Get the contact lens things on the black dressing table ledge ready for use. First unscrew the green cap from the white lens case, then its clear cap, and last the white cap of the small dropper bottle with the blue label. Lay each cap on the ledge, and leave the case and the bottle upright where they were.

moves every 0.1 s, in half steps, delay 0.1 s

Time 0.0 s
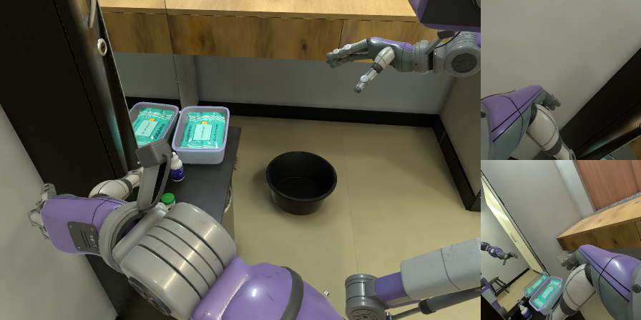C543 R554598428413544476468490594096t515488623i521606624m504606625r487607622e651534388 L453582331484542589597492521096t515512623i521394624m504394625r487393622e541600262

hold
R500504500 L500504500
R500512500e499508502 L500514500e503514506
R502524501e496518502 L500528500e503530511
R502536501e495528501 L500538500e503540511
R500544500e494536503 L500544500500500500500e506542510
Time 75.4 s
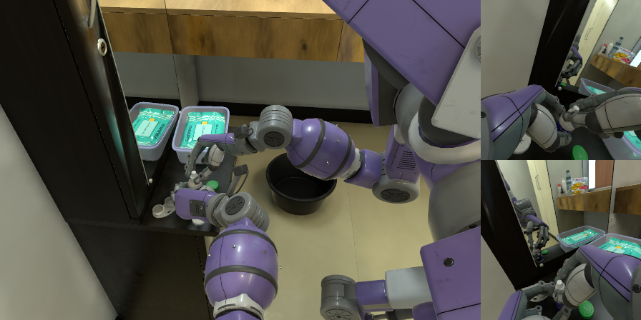C543 R471646398446574460439498579011t513535623i520559625m502562625r490541560e581642391 L470656396494558581600500507024t516473624i526434625m510434625r490457556e500623284

R500506500498482496500i500477489r500501497
R497506501499470497500i495487494m502475487
R497504505498464499500i495490495m496475487
R499506506498462499500r500501499
R499506506499464497500 Lt506456477i497521492m495524488
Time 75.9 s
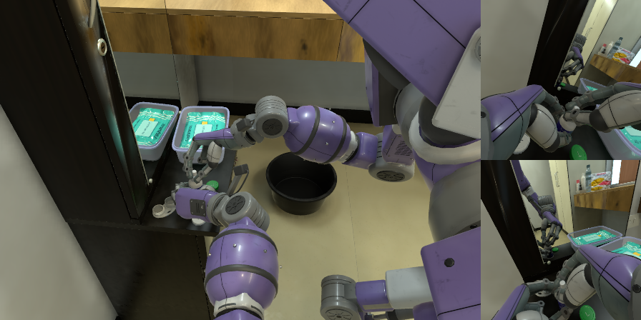C543 R471646398459574447421499561002t514538622i521547620m508563625r490542557e581636406 L470656396494558582600500507024t516473624i525434625m510434625r490457556e500623285

R497504505501462498500t507537479i500495498m496472485r500501499
R495506504500462500500
R495504504498462499500
R496504502498462499500
R496504502498462499500t502535479i498496499
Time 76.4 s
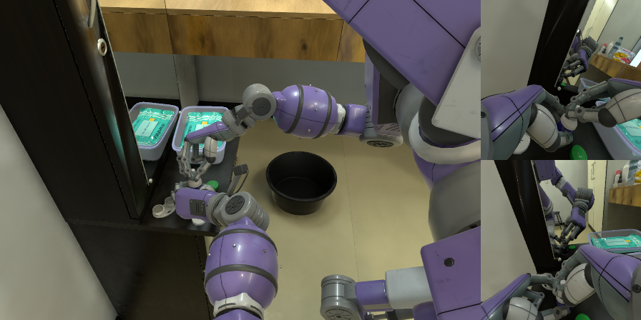C543 R470646398480574436404499529000t519540622i522546621m507562624r490543556e577626421 L470656396494558581600500507023t519473624i527434625m510435624r490457556e500623284

R497504501499464497500 Li495520493m495522490
R497504501499464497500t503536478i497490495m497474487
R498502503501462498500t504533480i497485492m497478489 Lt504455477m497520491
R498502503501464498500 Li496521492m503515494
R499502506500478500500t505527483m498482491 Lt502455477m504513495
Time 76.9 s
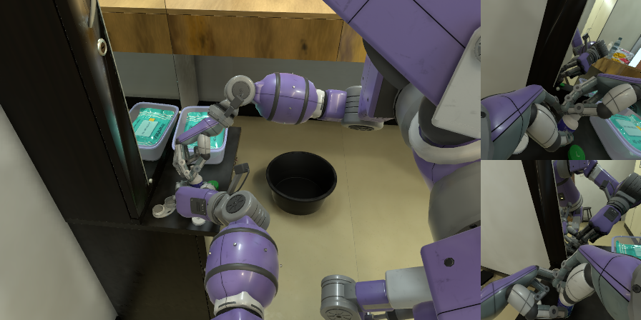C543 R470646397503574433400499495000t515550619i523550623m507554623r490543556e566622427 L471656397494558582600501507023t521473624i526433626m502437624r490457556e500623285

Ri495484492 Li495522491m503515494
Rt500493505i501501502m500504502r500497510
R501506505501500498500t500493505i500500502 Lt500456478m500517493
R500504504t501497502i499501500m501500500r500499506 Lt499458480i497521492m500516493
R499498502501502498500t500494501i499503499m500501500r500500503 Lt497466486i498517495m500512496
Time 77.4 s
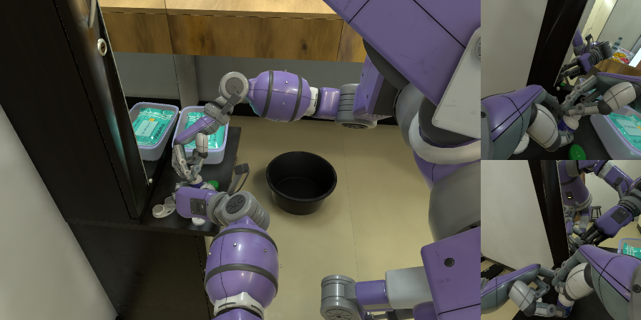C543 R470646398505574433400500492000t515545623i524552625m507557625r490540564e565621427 L470656396494558582600500507023t520473624i525433626m505436625r490457556e500623285

R500490500501504498500t500486501i501512501m500507500 Lt496471489i498514495m501508497
R500484500500506500500t500480502i501514501m500512501 Lt496475492i498512497m500508498
R500482500500508500500t499482501i500513500m500512500 Lt498478493i498511497m500509497
R501482498500510500500t500488500m500507500 L500502500501502498500t500481494i498510497
R501480498500512500500t500496500i499504500 Lt501482495i498509497m501510496
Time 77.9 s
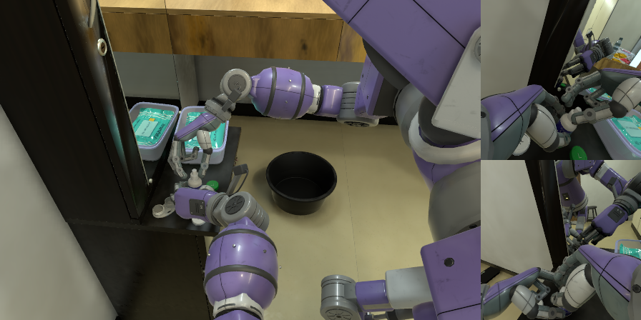C543 R470642397500574433400500500031t515523624i524568625m507570625r490540566e567620428 L470656396495557582600500506024t514472624i526433626m505433626r490457556e500623284

R502478501500516500500 L500502500500500500500t501483496m501509497
R503478502502520501500t500501500m500499500e523502497 Lt501484496i498508498
R508482502504530500500e533506492 Lm500508497
R511490504505542499500e542510488
R514496504506550497500e541518478 Lt501484496
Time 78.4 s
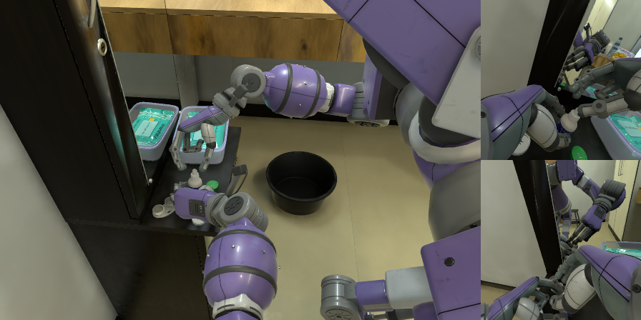C543 R471637398484576437403500524030t515524624i524569626m507569625r490540566e575621427 L470656396495557582600500506025t514473624i525433625m505433626r490457556e500623284

R514498504508554498500e533530464
R515498502509558496500e521540449 Lt501485496
R515498502509558493500e506546443
R514498504507558492500 Lt501485496
R512498503506554494500
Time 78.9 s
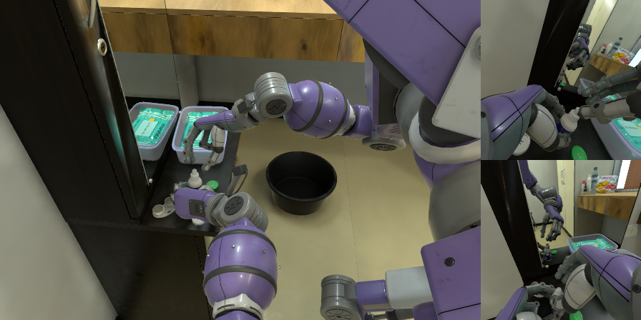C543 R474637400459581459429500571030t515524624i524569626m507569625r490540566e579632414 L470656396495557582600500506025t515473625i525433625m505433626r490457556e500623284

R507498500505534496500
hold
hold
R499502502
Lt501489497i498506498m500505498
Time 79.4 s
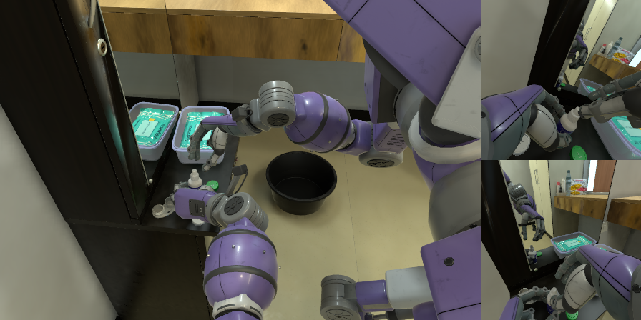C543 R475637401455583467441500581030t515524624i524569626m507569625r490540566e576635410 L470656396495557582600500507025t515473625i525433625m505433626r490457556e500623284

Lt500496499i499502499m500502499
Lt500501500i500499500m500499500
Lt500501500i501499500m500499500
L500500500500502500500t500502500i500498500m500498500
Lt500502500i500498500m500497500
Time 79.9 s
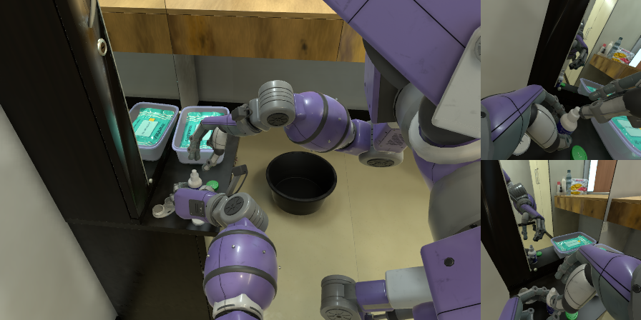C543 R475637401455583467441500580030t515524624i524569626m507569625r490540566e576635410 L470656396495557582600500506029t515475625i525431625m505431626r490457556e500623284

Lt500499500i498503500m501504499r500503510
Li499505500m501506499
Li499505500
Lt500496499i499500500m500500499
Lt501489498i499501499m500501499r500499500
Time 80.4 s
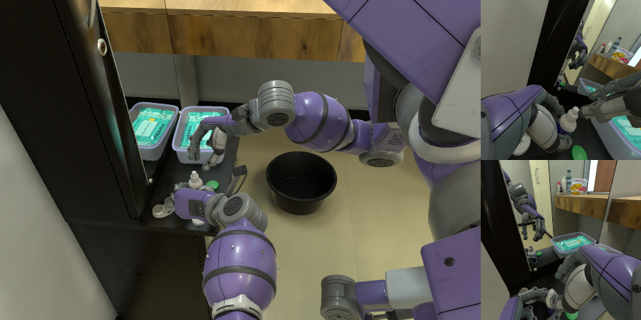C543 R475637401455583467441500580030t515524624i524569626m507569625r490540566e576635410 L470656396495557582600500506028t515476625i524433626m506434625r490460565e500622284

L500500500500498500500t501484496i499504498m500504498r500500497
Lt501484496i499507498m500507498
Lt501486497r500500497
Lr500500497
hold
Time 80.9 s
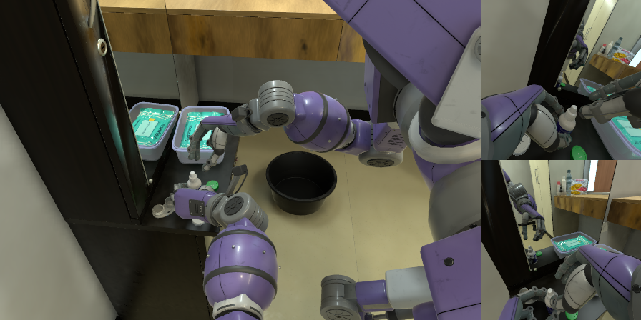C543 R475637401455583467440500580030t515524624i524569626m507569625r490540566e576635410 L470656396495557582600500507025t515473624i524432625m506433625r490460562e500623284

Lr500500497
Rt500502500i500498500m500499500 Lt501483495i499509498m499509497r500499497
R498506499501500505500t500505499i500497499m500498499 Lt503471489i498515496m499514494
R498512496501500510500t500501500i500499500m500499500 Lt504463484i498519494m499518492
R498516496502500513500t500505499i500497499m499497499r500501499 L502500501500498500500r500499499
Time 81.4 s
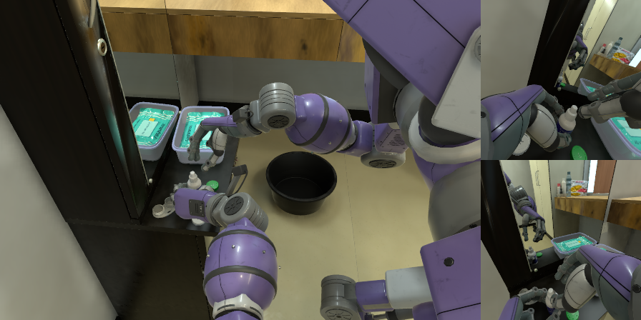C543 R475638400452582467441497580025t515527624i524567625m507568624r490540566e579635408 L470656396495557582600500506024t515472624i524433625m506434625r490459558e500623284

R497516498504500514500t500499501i500501501m500500501r500501500 Lt504463483i498521493m500519492r500499499
R497516498505500512500i500501500 L500500500
R497514498502500508500r500500501 Lr500499499
R498508499501500505500t500499500
hold
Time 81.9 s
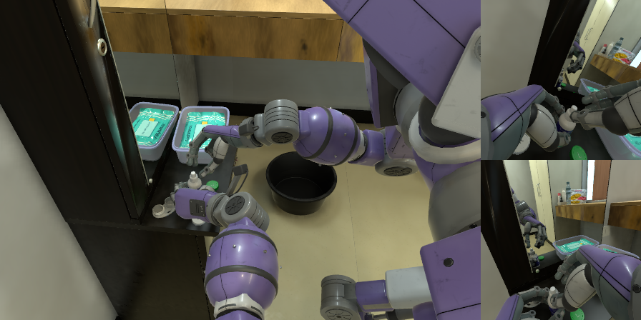C543 R473641400445578470441489580027t515526625i524568625m507567625r490541566e584636404 L470656396494557582600500507023t515472624i526433625m507434625r490457556e500623284

hold
hold
R493512496504482500500t500501500m500499500
R486524492506468501500i500499500
R486526492504476500500
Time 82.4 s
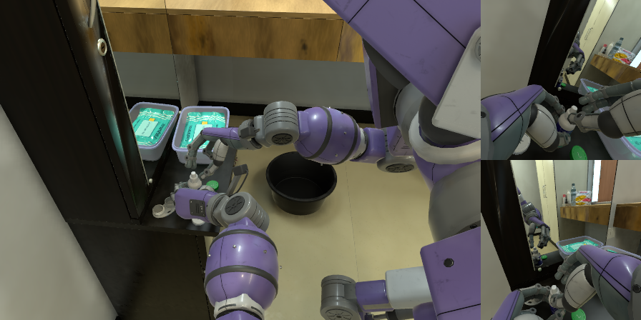C543 R472644399448578465432487572026t515526624i524568625m507567625r490540566e585633408 L470656396494557582600500507023t515472624i526433625m507434625r490457556e500623284

R491520492t500503500i500498500m500497500
R496510495t500505500i500496500m500495500
Ri500496500m500495500
R500500500500498500500t500504500i500495500m500494500 Lt506463483m498520491
Rt500504500i500495500m500494500
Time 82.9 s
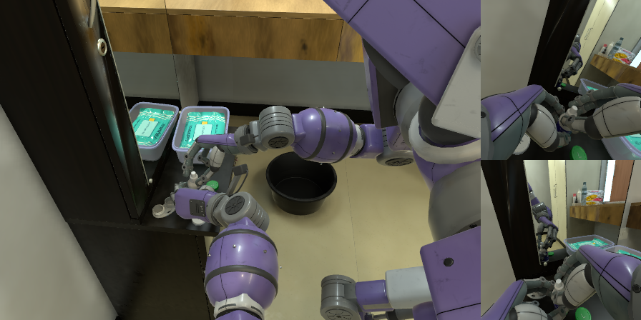C543 R471646398450579464429486569017t515531625i524563625m507562626r490540566e585633409 L470656396494557582600500507023t515472624i526433625m507434625r490457556e500623284

R500502500500498500500t500499500i500495500m500500499
Ri500495500
Rt500509498i499497499m499494498r500500499
R500500500t501517495i499495498m499490497r500500497
Ri498494497
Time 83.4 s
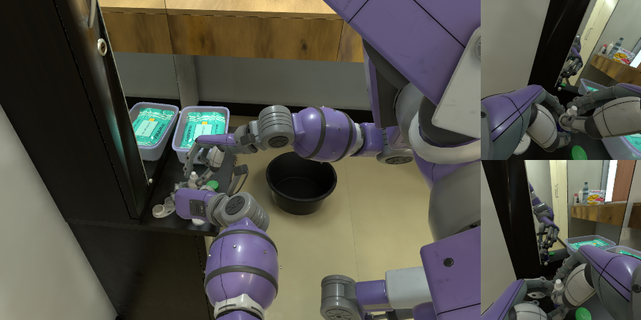C543 R471646398450579463428486568013t515532624i524560626m506561626r490541565e585633410 L470656396494557582600500507023t515472624i526433625m507434625r490457556e500623284

Rt501516495i498492497m499489496r500500497
Rr500500497
Rt502521492i498490496m499486494r500500497
R500500500500496500500t502523491i499489496m500485493r500500497
R497500501500482500500t502526489i498487495m500484492r500500497 Lt507463483
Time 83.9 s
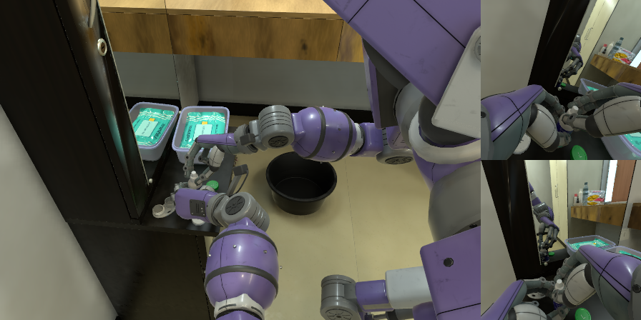C543 R471646398450579463428486567012t515533624i523559625m506561626r490541560e585632410 L470656396494557582600500507023t515472624i525434625m507434625r490457556e500623284

R497502501499466497500t502524491i498488496
R496500502499460497500t501521492i498490496m499486494r500501497
R497500501499458497500t500524490i498489495m498485493
R497500501501458498500t500528488i498488495m498485493
R497500501499462497500t500531486i498487495m499484492r500501499
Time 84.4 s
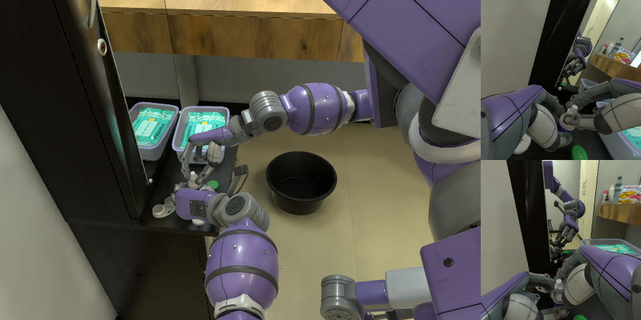C543 R470647398468580450408487538011t518533624i523558624m505559624r490542557e582615431 L470656396494557582600500508023t518473625i525434625m507436625r490457556e501623284

R499500502499476497500e478436550 Lt503461482i496519493m499517492
Rt498530486m500484493r499501499
Rm498485494
hold
R502500497498496499500t496531485m498484493
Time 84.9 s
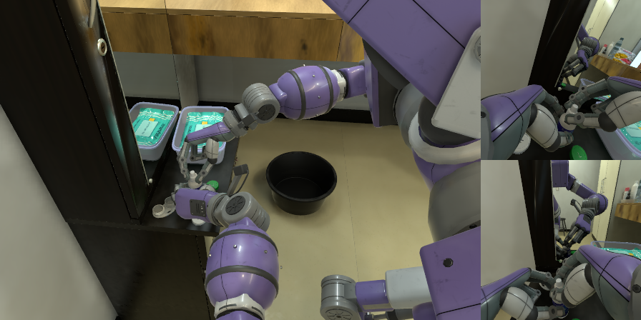C543 R470646398474580447405488528010t519534624i524559625m505559624r489543556e579607438 L470656396494557582600500508023t519474625i524434625m507436624r490457556e500623284

R500502496498486499500t496531485i497486494m500483492 Lt501461482m498516493
R499502497501476498500
R498502499501472498500t496531485
R498500499499474497500 L499500502
R500500500498484499500
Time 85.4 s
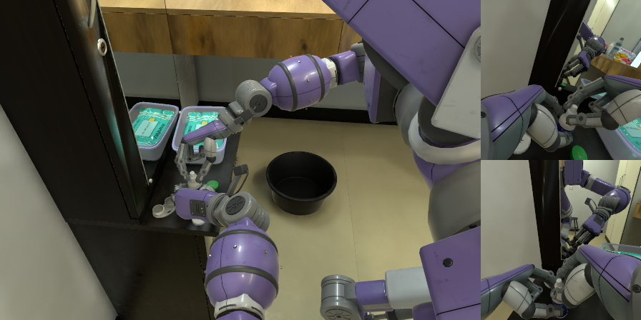C543 R470647398485581443401489510010t519534624i523559625m506559624r489543556e572598443 L470656396494557582600500508023t518473625i523434625m505436624r490457556e500623284

Lt501461482
Rt494532484
hold
R501500498500496500500t493531486i499487495m499484493
R498500499501480498500t493528487i499488496m499485494
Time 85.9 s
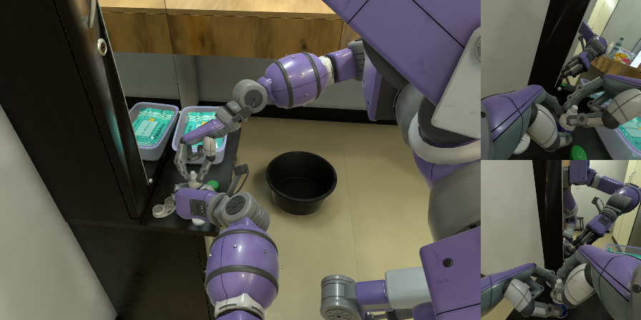C543 R470647398487581442401488507010t518534624i523559625m506559624r489543556e572598443 L470656396494557582600500508023t517474625i523434625m505436624r490457556e501623284

R496500500502462497500t492527488i499489496m499486494
R496500500500454496500t492525489i499493497m499486494
R496500500499452497500t491524489i499495498 Lt500461482i498518494m500515494
R494500499501452498500t491524490m500487495
R495500497502452497500t490524490i499496499
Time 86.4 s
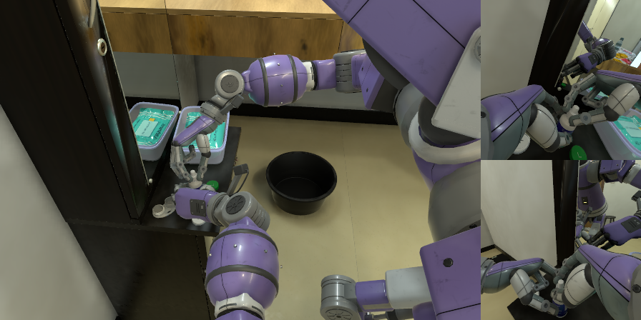C543 R470647398512581443406491467009t518534624i523556624m506558624r489543556e559607438 L470656396493557582600500508023t517473625i524434625m505436624r490457556e501623284

R497500498502452497500
R496500500501454498500t492521491i499495498m498487495
R494500503501472498500t494516493m498486494 Lt499464483i497522492m500517492
Rt495513494m498486493
Rm499485493
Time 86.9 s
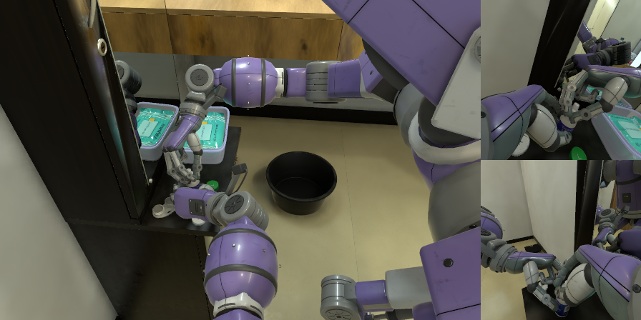C543 R470646397531581450420493440000t513540622i522550622m507559625r489543556e546609434 L470656396494557582600500508023t517471624i524431626m505435625r490457556e500623285

hold
Rt497510496i500499500m499489495 Lt497468486i498520493m500516493
Rt499504499i499500500m499497499 Lt495473490i498517495m500513495
Rt500499500i500501500m500501500 Lt494477492i499515496m500511496
Ri500502500m500502500 Lt494479493i499514496m501510497
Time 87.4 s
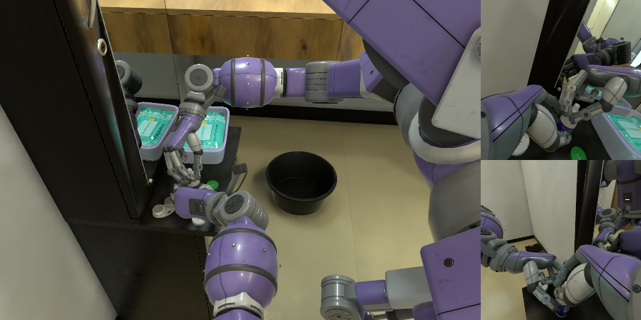C543 R470646397531581450420493440002t515538623i522550622m507559626r489543556e546609434 L470655396494557582600500508024t516472624i524431626m505435625r490457556e500623285

R498502503502504501500t498499499i501503500m500502500 Lt495481494i499513496m501509497
Rt498499499i501503500m500503500 Lt495482494m500508497
Rt497495500i501507501m500506500r500499502 Lt496483495i498512497
R497500505501504498500t497491501i501511503m500507500r500499505 Lt497484495i498511497
Rt497490501i501511503m499506500r500499506 Lm500508498
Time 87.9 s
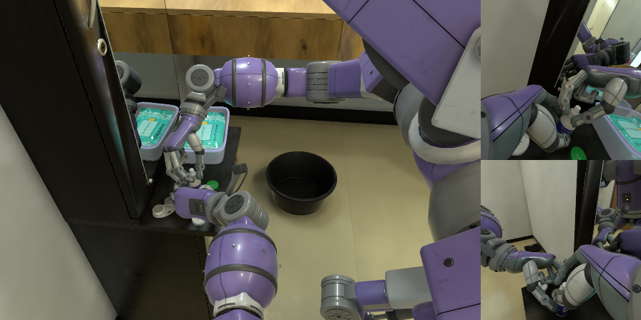C543 R470646398530581450419493441016t515531624i523558623m507565625r489542558e547609434 L470655396494557582600500508024t513472624i525432626m506434625r490457556e500623284

Rt498491500i500508502m499504500r501499505 Lt498484496i498510497
Rt500496500i500505501r501499505 Lt501485496
Rt501500500r501499504
Rt502502500
R500502500500506500500t501503500i501500500m500500501r500500502
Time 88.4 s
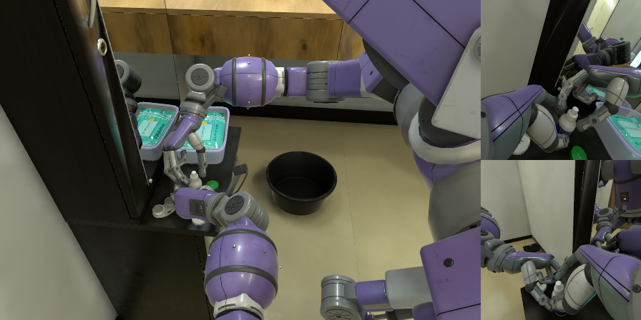C543 R470646398530581450419493442028t514524624i523567625m506568625r490540565e547609434 L470656396494557582600500507024t512473624i524433625m506434626r490457556e500623284

R503502502501536498500t501504500i500498500m500499500r500500501 Lt502485496i499508498
R506502506500568496500t500501500i500499500
R509500505500580496500t500503500i499498500m500499500e599454540
R508500502500576496500t500499500i500501500m500500501e579436540
R508500498499570497500e557440529 Lt503485496
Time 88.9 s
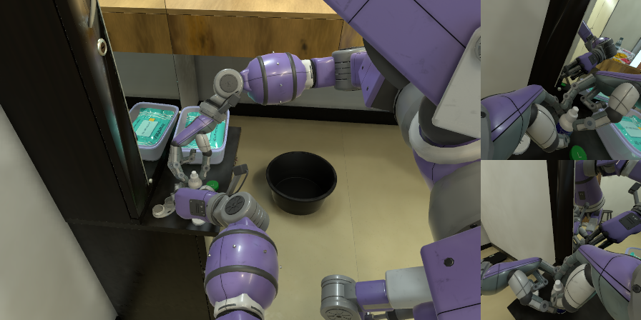C543 R470647399501581442400497494023t515528624i523566625m506566625r490540566e566600442 L470656396494557582600500507024t512473624i525433625m506434626r490457556e500623284

R509498493498558499500m500501500e544482508
R505496491498554499500e544544477 Li498509498
R506500494500562496500e549604441 Lt503484496
R506502501502576497500e540630412
R505502503504584498500
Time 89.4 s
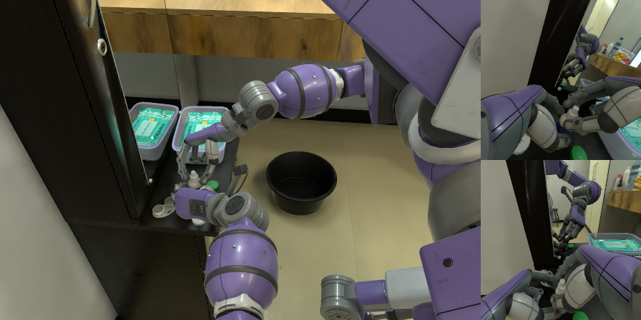C543 R471647398470582450414499551026t515526624i524567625m507568625r490540566e578614433 L470656396494557582600500507024t514473624i524433626m506434626r490457556e500623284

R504500498505586499500i500499500
R502498497504560498500t500504500i500495500
R501500498501524498500
R500504500501504498500i500495500
R498502499t500503500i500495500
